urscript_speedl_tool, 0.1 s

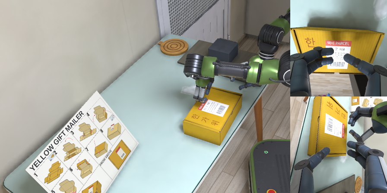R 258 951 1135, -79 60 -12, -61 -76 22, 40, tips 0 -29 146, 12 28 147, -12 28 146. L 115 989 1102, 1 100 2, 56 -2 83, 20, tips 0 19 130, 12 -18 131, -12 -18 131. Base. Camera 1114, -9 65 76, 99 14 0

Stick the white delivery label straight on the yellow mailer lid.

speedl(in_tool([-0.157, 0.064, -0.050, 0.00, 0.00, 0.00]), a=5) # right
rq_move(156) # right
set_thumb([0.000, 0.032, 0.000]) # right
set_index([0.000, -0.038, 0.000]) # right
set_middle([0.000, -0.038, 0.000]) # right
speedl(in_tool([-0.137, 0.004, 0.023, 0.09, 0.00, 0.00]), a=5) # left
rq_move(214) # left
set_thumb([0.000, 0.000, 0.000]) # left
set_index([0.000, 0.000, 0.000]) # left
set_middle([0.000, 0.000, 0.000]) # left
set_base([0.000, 0.000, 0.00])
